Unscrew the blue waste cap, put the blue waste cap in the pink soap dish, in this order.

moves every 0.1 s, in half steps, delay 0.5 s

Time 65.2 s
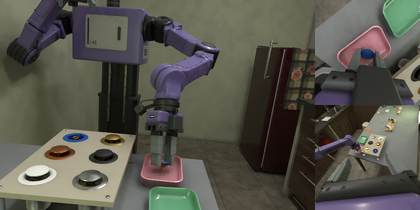C514 R431473464540550423411500454094e366517497 L509575390501594465427477436037e544506483

L500500500500500500511
hold
hold
hold
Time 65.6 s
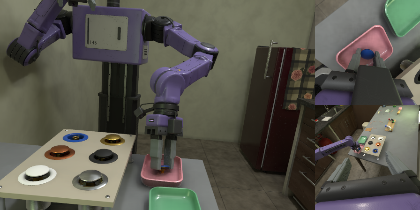C514 R431473464540550423411500454094e366517497 L509576390501593465427476436037e544507483

L500498500
L500484502
L501464504500500500509e511492505
L500432508e520482509
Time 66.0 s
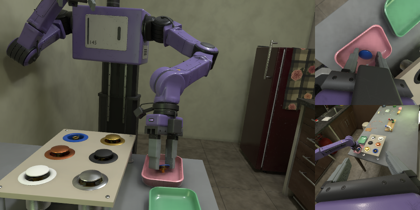C514 R431473465540550423411500454094e366517497 L509576390501593464427476436048e544507483

L499406512500500500520e526472510
L499384514e529462509
L499378514500500500527e525460506
L499388512
